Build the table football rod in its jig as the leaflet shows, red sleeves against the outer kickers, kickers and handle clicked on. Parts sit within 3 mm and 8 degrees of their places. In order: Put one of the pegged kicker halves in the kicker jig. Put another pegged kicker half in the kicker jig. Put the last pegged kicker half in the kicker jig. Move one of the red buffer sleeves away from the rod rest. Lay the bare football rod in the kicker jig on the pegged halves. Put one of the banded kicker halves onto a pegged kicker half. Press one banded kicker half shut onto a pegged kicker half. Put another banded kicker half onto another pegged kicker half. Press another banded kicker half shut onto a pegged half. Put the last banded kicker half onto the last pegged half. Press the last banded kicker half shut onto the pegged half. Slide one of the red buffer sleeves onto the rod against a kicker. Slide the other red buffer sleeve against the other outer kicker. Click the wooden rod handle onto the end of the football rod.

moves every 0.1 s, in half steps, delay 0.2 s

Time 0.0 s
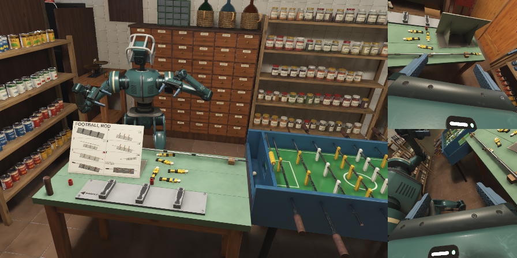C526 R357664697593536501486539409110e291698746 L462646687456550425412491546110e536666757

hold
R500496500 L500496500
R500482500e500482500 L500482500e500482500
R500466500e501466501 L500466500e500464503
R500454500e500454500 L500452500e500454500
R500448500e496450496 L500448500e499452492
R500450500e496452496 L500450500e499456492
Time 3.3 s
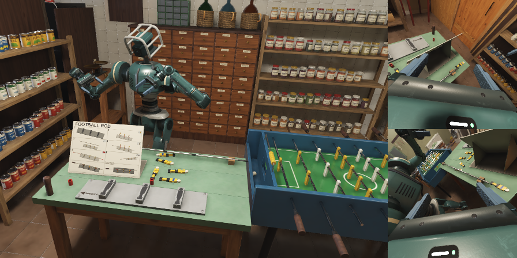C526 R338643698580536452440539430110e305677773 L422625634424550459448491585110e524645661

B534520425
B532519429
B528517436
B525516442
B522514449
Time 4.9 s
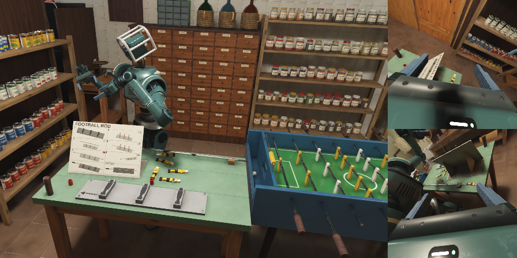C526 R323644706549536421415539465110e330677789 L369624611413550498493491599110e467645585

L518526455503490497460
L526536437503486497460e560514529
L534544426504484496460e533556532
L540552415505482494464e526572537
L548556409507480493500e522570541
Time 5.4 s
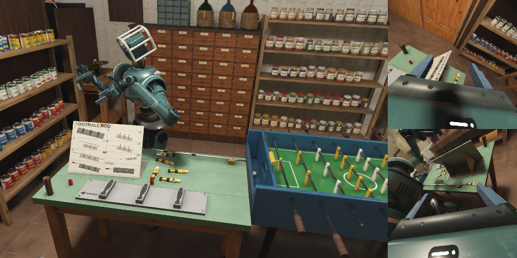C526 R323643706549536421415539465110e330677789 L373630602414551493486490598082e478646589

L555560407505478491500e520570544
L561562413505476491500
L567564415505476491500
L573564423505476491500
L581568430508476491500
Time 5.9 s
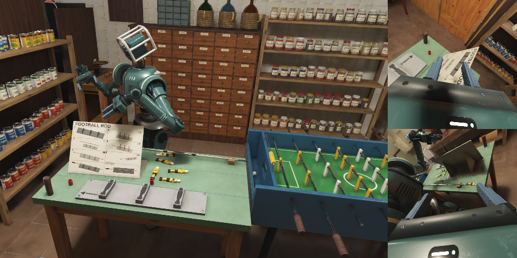C526 R323644706549536421415539465110e330677789 L387645578421557480467486593046e483666601

L586568439509474490500
L590570449508474488500
L593572462508472488500
L596574473508472488500
L598576485508470488500
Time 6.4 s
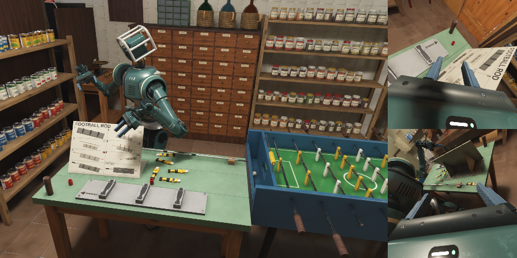C526 R323644706549536421415539465110e330677789 L410663561432566467445484582046e488678615

L598576498508468488500
L596578512508468485500
L592582523508466485500
L583584536508464485500
L575586545506464487500
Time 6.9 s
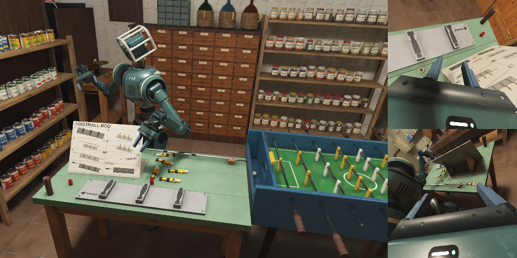C526 R323644706549536421415539465110e330677789 L437684558451575456423486562046e493686636

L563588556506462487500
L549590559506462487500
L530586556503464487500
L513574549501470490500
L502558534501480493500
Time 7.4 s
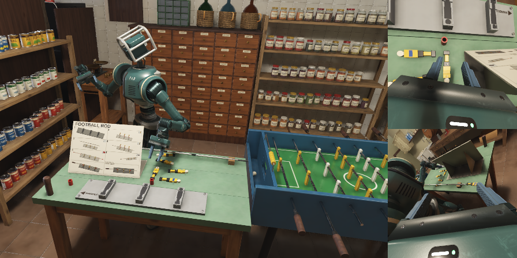C526 R323644706549536421415539465110e330677789 L456708572478583448405495532046e491691665

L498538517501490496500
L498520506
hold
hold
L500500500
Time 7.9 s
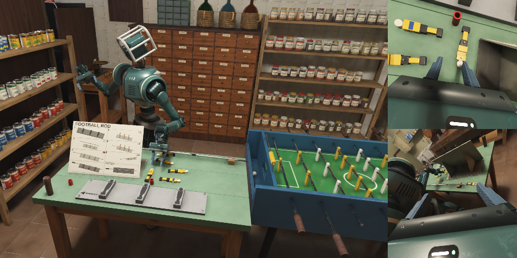C526 R323644706549536421415539465110e330677789 L457722580491584446401500516046e484693679

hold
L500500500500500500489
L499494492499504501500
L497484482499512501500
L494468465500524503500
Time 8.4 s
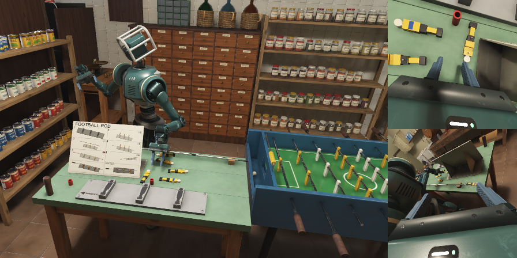C526 R323644706549536421415539465110e330677789 L457722580491584446401500516040e484693679

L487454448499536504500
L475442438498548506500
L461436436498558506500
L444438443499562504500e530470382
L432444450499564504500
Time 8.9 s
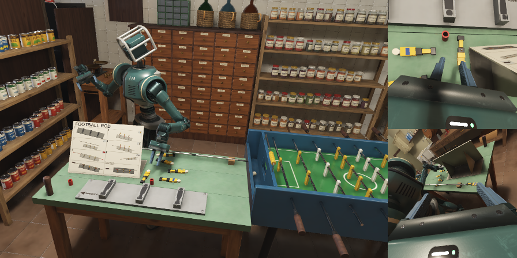C526 R323644706549536421415539465110e330677789 L454712569474583450409497542035e494690663

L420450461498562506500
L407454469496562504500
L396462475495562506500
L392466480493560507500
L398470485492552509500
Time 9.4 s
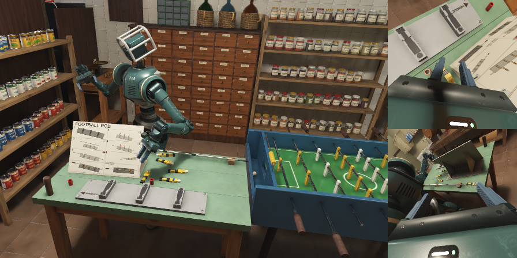C526 R323643706549536421415539465110e330677789 L434697556448581472448495585035e497681632

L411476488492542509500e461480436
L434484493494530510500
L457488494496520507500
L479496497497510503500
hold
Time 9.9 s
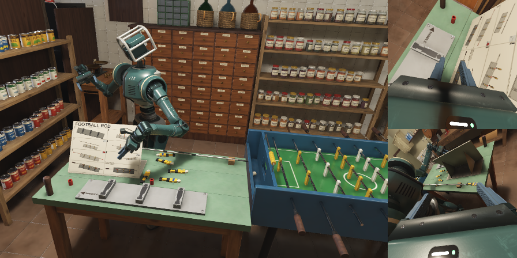C526 R323643706549536421415539465110e330677789 L409690551434575494490499600035e489673611

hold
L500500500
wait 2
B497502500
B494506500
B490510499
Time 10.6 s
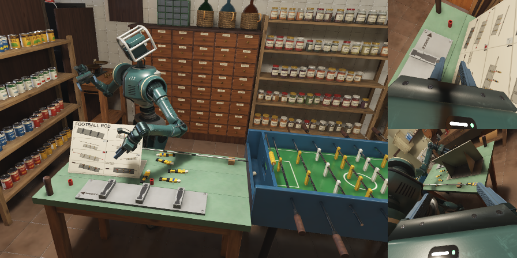C526 R323644706549536421415539465110e330677789 L407690551433574496495500600035e487672609

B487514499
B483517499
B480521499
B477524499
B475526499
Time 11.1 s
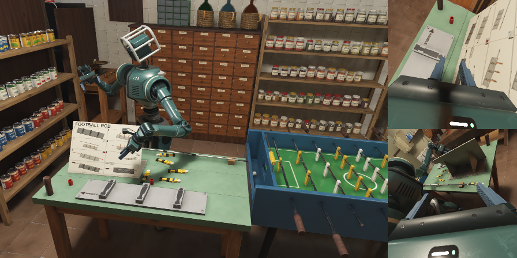C526 R331644706549536421415539465110e338677788 L414690550433575496495500600035e495673608

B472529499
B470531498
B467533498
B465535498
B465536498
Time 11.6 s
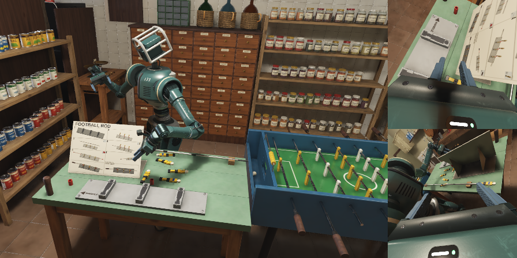C526 R351644703549536421415539465110e359677785 L434690547433574497495500600035e515673605

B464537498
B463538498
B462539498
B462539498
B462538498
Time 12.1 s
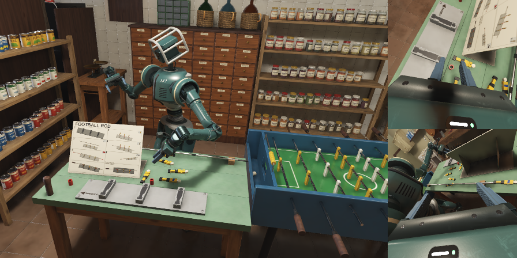C526 R379644700548536420414539466110e387677782 L461690543433575497496500600035e542673600

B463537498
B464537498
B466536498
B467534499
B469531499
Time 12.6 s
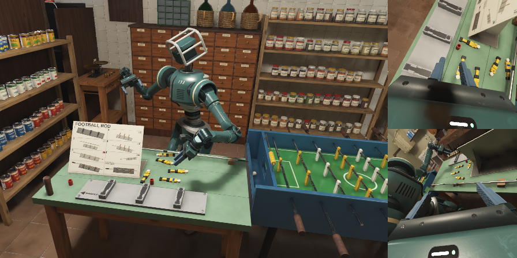C526 R408644697548536420414539467110e417677779 L488690539433574498497500600035e570673596

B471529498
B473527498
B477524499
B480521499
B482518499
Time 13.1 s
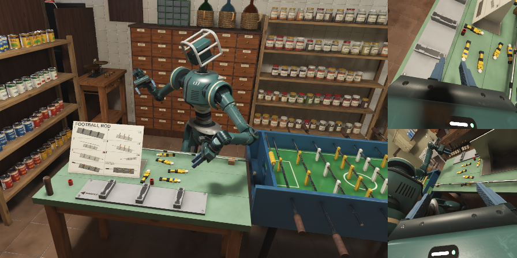C526 R431643694547536420414539467110e441677776 L511690536433574498497500600035e593673592

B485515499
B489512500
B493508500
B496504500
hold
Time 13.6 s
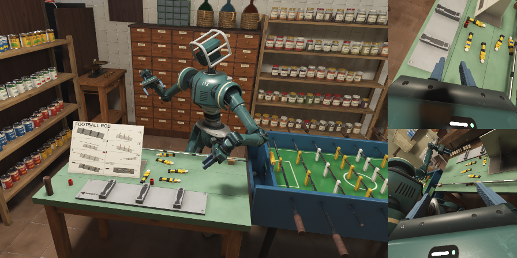C526 R445643692547536419414538467110e454677774 L524690534433574498498500600035e606673589

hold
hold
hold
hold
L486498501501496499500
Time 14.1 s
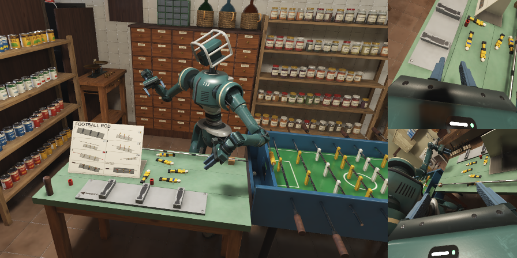C526 R446644692547536419414539467110e455677774 L525690534433574498498500600035e607673589

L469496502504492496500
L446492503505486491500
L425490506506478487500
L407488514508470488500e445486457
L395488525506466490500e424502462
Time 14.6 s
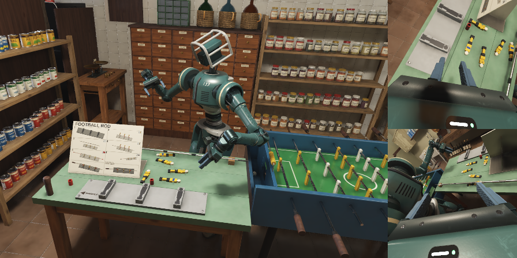C526 R446643692547536419414539467110e455677774 L516688534437578495490497599035e605670585

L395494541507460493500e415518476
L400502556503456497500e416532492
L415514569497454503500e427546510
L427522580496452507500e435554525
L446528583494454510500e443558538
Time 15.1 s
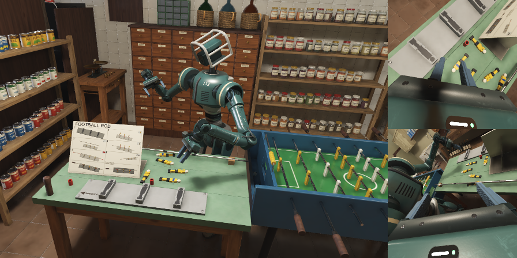C526 R446644692547537420414539467110e455677774 L489687545447582478455495589035e585672577

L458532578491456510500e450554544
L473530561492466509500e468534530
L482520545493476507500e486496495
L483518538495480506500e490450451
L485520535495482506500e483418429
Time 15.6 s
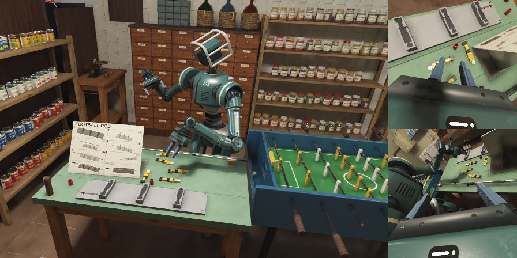C526 R446644692547536420414539467110e455677774 L476695565453575454426495567035e571685586

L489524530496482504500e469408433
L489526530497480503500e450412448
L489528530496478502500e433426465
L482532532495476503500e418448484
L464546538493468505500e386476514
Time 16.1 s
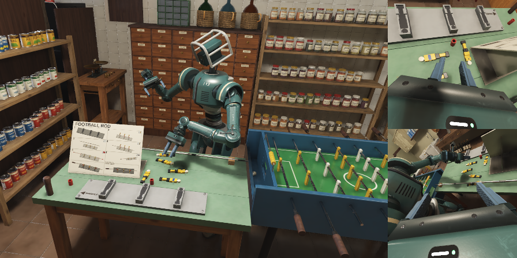C526 R446643692547536419414539467110e455677774 L472700574459570441416495553035e563666571

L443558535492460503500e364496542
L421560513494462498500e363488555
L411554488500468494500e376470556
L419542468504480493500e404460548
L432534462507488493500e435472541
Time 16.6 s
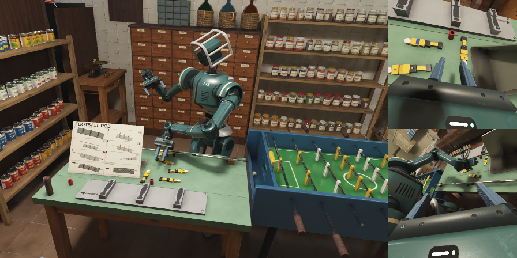C526 R446644692547536420414539467110e455677774 L457713580478565427403496525035e532659577

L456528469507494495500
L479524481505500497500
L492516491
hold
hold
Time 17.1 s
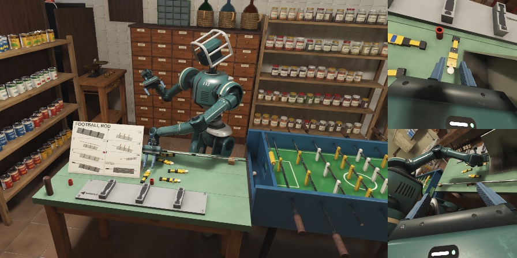C526 R446644692547536420414539467110e456677774 L444721572488568428401500517035e516654587

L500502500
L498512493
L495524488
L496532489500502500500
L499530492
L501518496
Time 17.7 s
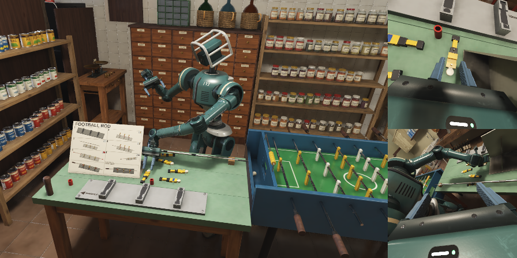C526 R446644692547536419414539467110e456677774 L444724570487568428402500517035e516655588

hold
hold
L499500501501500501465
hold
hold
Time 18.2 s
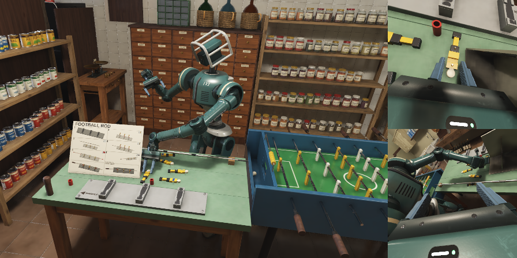C526 R446644692547536419414539467110e456677774 L444728569487568428402500518035e516658589

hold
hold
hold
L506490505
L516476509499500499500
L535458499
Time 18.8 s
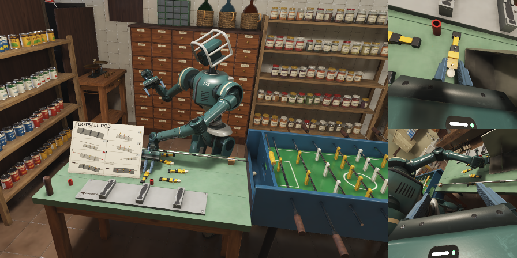C526 R446644692547536419414539467110e456677774 L444728569486568428402499518025e516658589

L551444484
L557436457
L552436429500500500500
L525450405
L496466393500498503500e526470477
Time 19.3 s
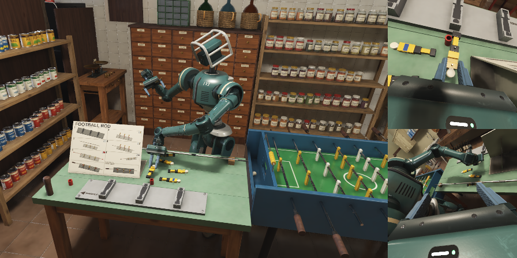C526 R446644692547536419414539467110e456677773 L453716566486568428402500518025e525651578

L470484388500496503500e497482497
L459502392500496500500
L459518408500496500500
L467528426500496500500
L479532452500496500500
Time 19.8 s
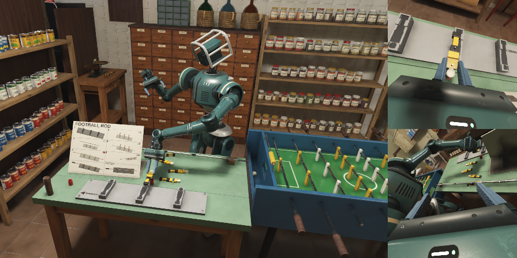C526 R446643692547536419414539467110e456677774 L452709538488568428401499516025e529645573

L490528478
L495518493
hold
hold
L501502501
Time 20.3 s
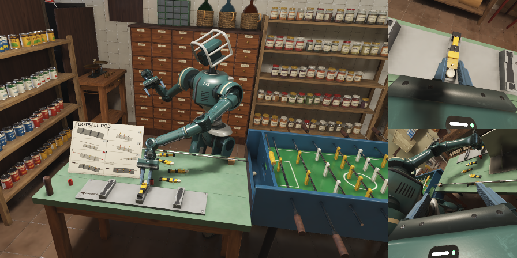C526 R446644692547536420414539467110e456677774 L447715526490568428401500513025e521650580

L501502501500500497500
L501506501501502493500
L502510504502502491500
L500512506502502491500
L499510501
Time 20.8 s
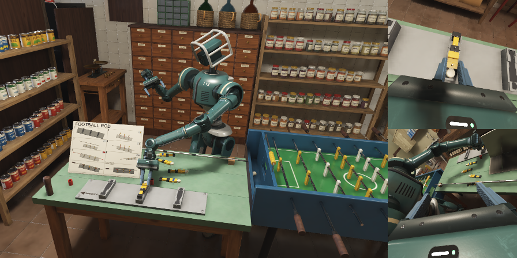C526 R446644692547536420414539467110e456677774 L448716526492569428401503514025e521650581

L499508499
L499506499500500503500
L499506499
L499506499500500506500
L499506499499500507500
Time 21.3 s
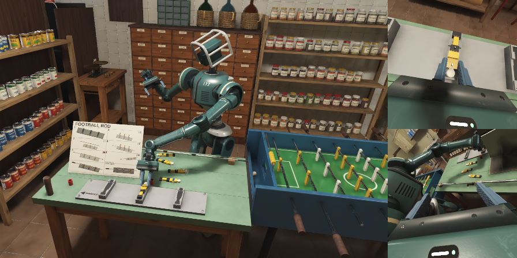C526 R446643692547536419414539467110e456677774 L447718527493569428401504514025e519651583

L501504499
L501504499500500503500
hold
L501506499
hold
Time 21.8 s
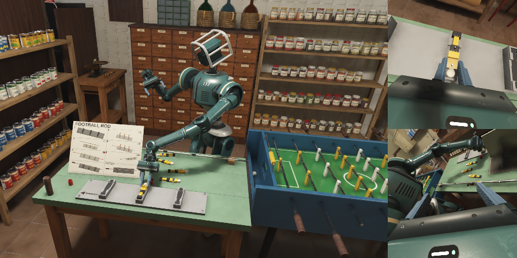C526 R446643692547536419414539467110e456677774 L447719526490569428401500515025e520652582

hold
L501506499499500499510
L501506499499500499509
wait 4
L500484503500502500500
L503470508503506500512
